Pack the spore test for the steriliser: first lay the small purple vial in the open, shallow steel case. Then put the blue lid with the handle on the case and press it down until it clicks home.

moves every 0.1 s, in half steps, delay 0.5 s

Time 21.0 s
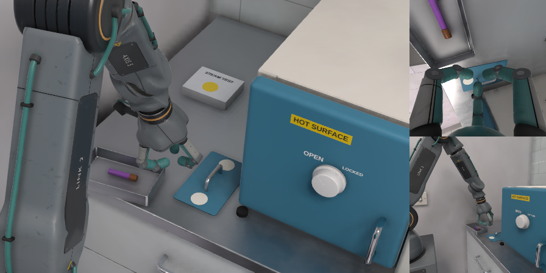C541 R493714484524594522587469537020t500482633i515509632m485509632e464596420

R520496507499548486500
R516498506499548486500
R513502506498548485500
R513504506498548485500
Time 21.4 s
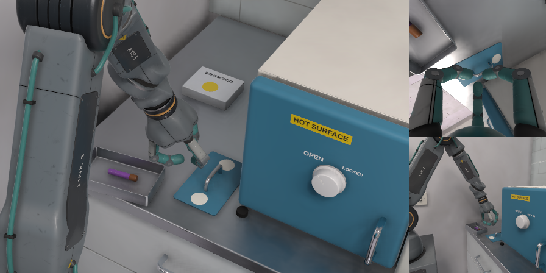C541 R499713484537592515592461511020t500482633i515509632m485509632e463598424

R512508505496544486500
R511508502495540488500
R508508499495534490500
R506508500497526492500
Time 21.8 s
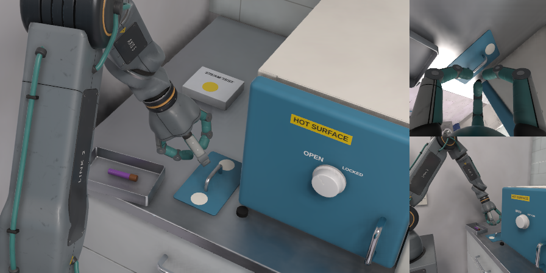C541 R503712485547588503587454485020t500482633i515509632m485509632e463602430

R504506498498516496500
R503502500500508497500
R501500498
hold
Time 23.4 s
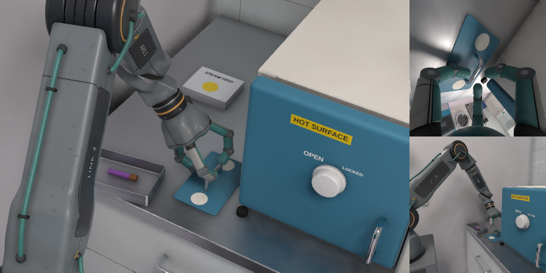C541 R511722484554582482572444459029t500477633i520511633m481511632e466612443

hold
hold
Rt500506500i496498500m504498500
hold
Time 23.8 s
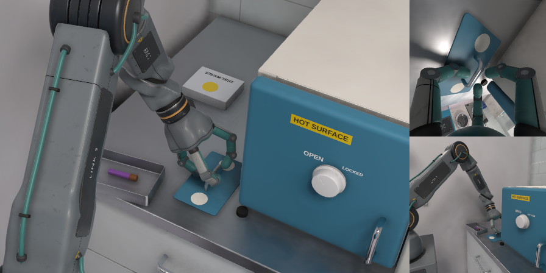C541 R512723484554582482572444459029t500477633i520511633m481511632e467613444

Ri496498500m504498500
Rt500504500i496498500m504498500
Rt500504500i496498500m504498500
Ri496498500m504497500
Rt500504499i496498500m504497500
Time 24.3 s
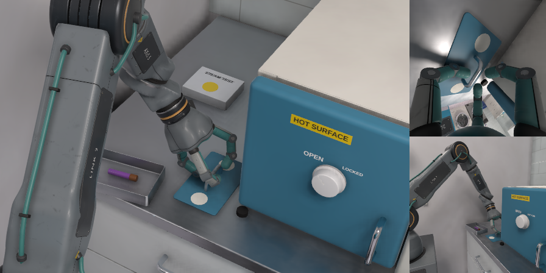C541 R512723484554582482572444459025t500480633i518510633m482510632e467613444

Rt500500499i496497500m504497500
Ri496497500m504497500
Ri499500500m505497500
Rm505497500
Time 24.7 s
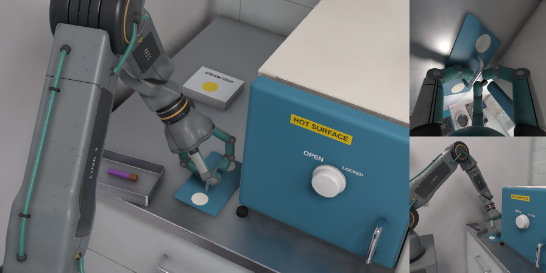C541 R512723484554582482572444459015t500485633i514508633m487508632e467613444

Ri501501500m505497499
Rt500503499i497498498m503497497
Rt500508495i490494492m509493491
Rt500512492i484490487m514490485
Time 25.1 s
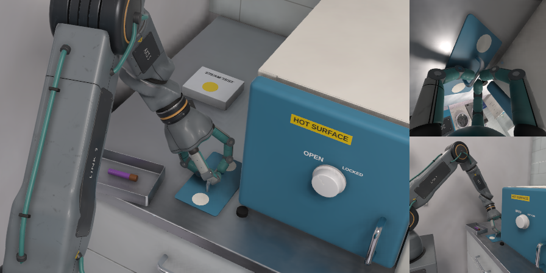C541 R512723484554582482572444459009t500485633i510505633m490506633e467613444

Rt500513491i485491487m515490485
R498494499t500513492i485490487
R500486497m514491487
R498478499500502503500
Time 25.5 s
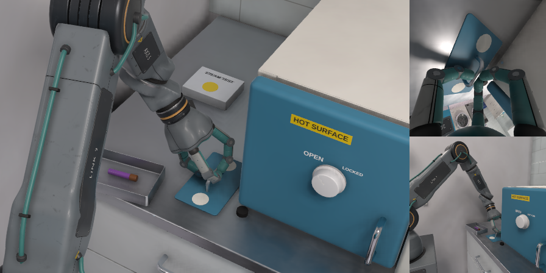C541 R512723483554582482572444459006t500485633i509506632m494505633e467613444

R496474499503504508500
R487466499505510515500
R474454496507514522500
R453440490510520528500
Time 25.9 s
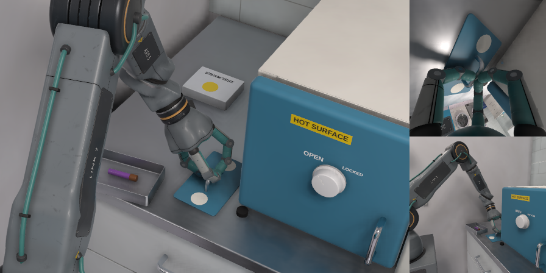C541 R511723484554582482572444459002t500487631i506505631m495504631e467612443

R428426485511526530500m515490486
R406418479511532530500
R391416476508536531500
R384422475508540528500
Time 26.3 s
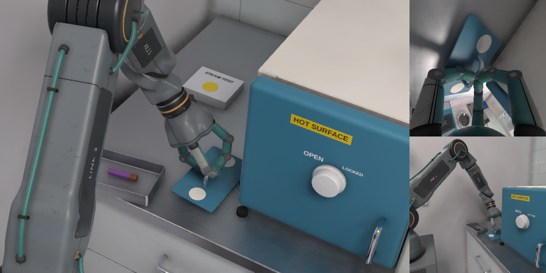C541 R510719483549585482574449456002t500487631i506505631m495504632e467609440

R379430474505544525500
R384444478501546520500
R393460483497548516500
R407478491494550510500
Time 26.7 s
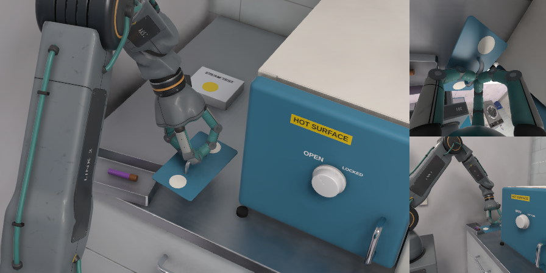C541 R500709482534592482574462444002t500487631i506505631m495504632e465603432

R426494496492552506500
R443510501489552501500
R462522507486550498500
R475530510484548497500
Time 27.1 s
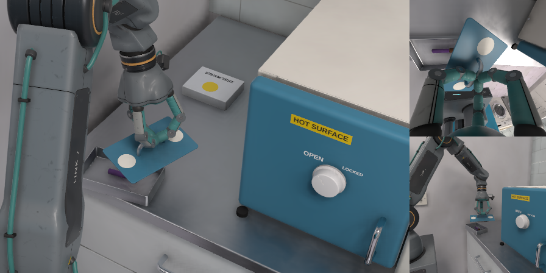C541 R478697477515597479561474425002t500487631i506505632m495504632e458597423

R488536514484548494500
R498538514481546491500
R505540515479546490500
R508540515478544489500
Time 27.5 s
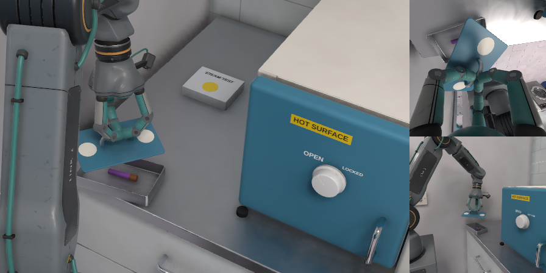C541 R465696477505596471538472412002t500487631i506505632m495504632e456599427

R509536514476542487500
R509530511479540487500
R509524508479536487500
R507516504482530490500
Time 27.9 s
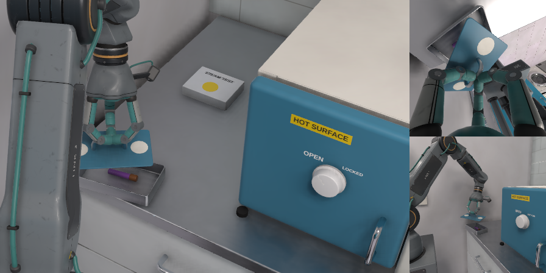C541 R463702479499592461512462408002t500487631i506505632m495504632e458606437

R504510501485524492500
R503504500490516494500
hold
R501500498
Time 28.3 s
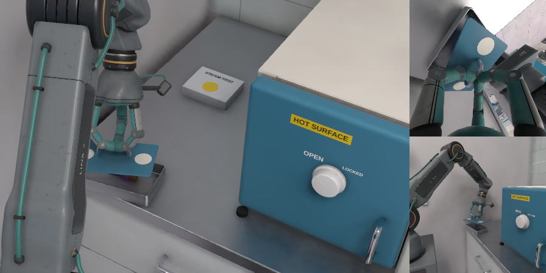C541 R464708481495587451490451413002t500487631i506505632m495504632e460612444

hold
hold
hold
R503502497511502502500
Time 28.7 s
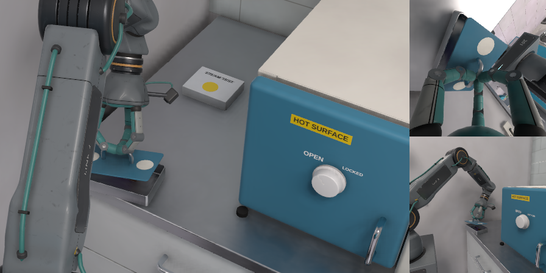C541 R465710482492583444473444421002t500487631i506505632m495504632e461618449

R505508497522504506500
R508512497530506508500
R508514497532506509500
R507510498525506508500
hold
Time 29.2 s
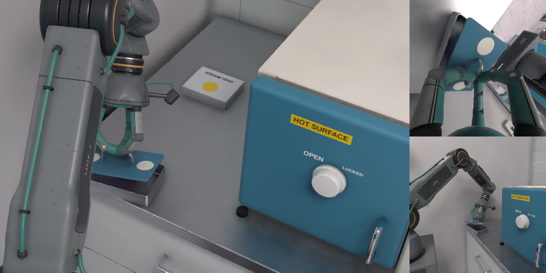C541 R465710482492582444473444422002t500487631i506505632m495504632e461618449

hold
hold
hold
R500504497
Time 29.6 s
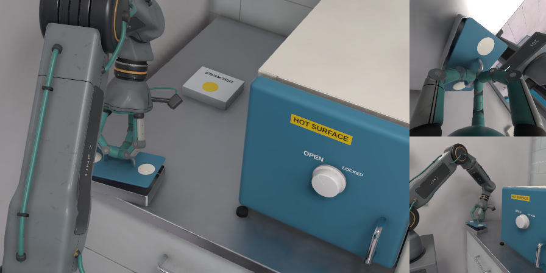C541 R466713482487590458472456415002t500487631i506505632m495504632e464612443

R500510497
R500514497
R501514498
R501512498
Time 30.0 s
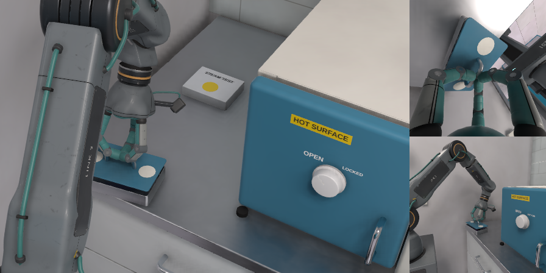C541 R466714482485591461472459413002t500487631i506505632m495504632e464611443

R501512498
R501512498
R501516498
R500518497
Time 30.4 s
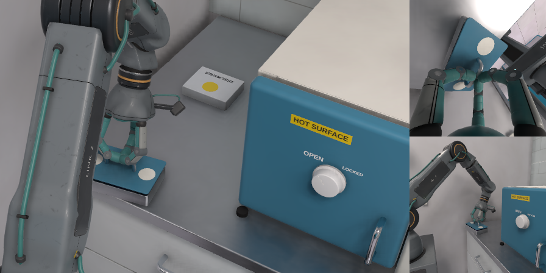C541 R466716482485591461472459413002t500487631i506505632m495504632e464612443

R500522497
Ri486490487
hold
R500518497
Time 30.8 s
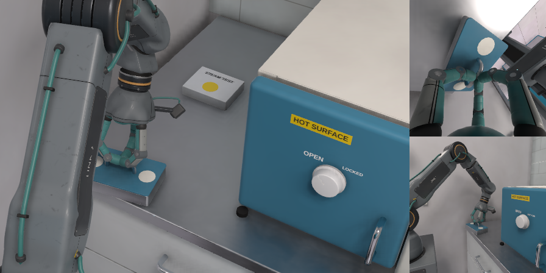C541 R466717482485591462472459413002t500488631i506505631m495505632e464613444

hold
hold
R500510497
R500502497
R500494497
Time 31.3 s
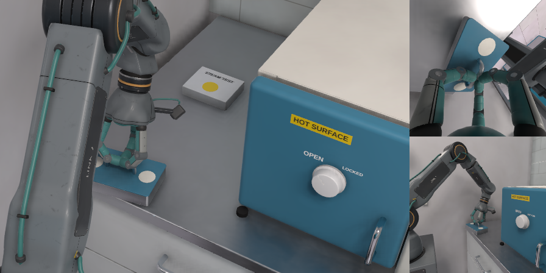C541 R466717482485591462472459413002t500489630i506506630m495506631e464613444

R500488497
R500482497
R501478498
R501482498
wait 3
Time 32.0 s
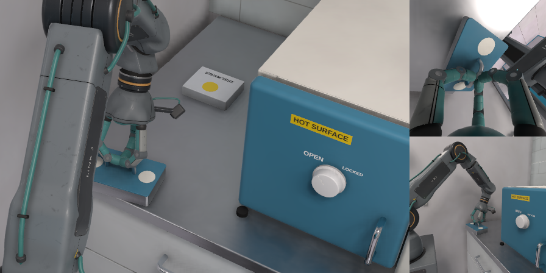C541 R466716482485591462472459413002t500488631i506505631m495505632e464612444

hold
hold
hold
hold
